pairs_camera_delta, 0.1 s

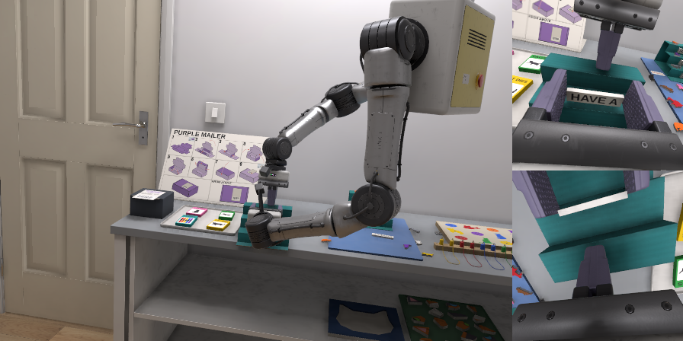R 49 101 1493, -11 99 -1, -98 -11 16, 0. L 33 125 1425, 11 -24 96, 99 8 -9, 70. Base. Camera 1250, 7 -98 -19

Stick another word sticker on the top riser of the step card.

R: position x=+1 y=+2 z=+0 rotation rx=-0.1 ry=+0.0 rz=-0.1 grip=+1 | L: position x=+1 y=+0 z=+16 rotation rx=-0.3 ry=+0.0 rz=+0.4 grip=-1 | base forward=+0 left=+0 turn_left=+0.0
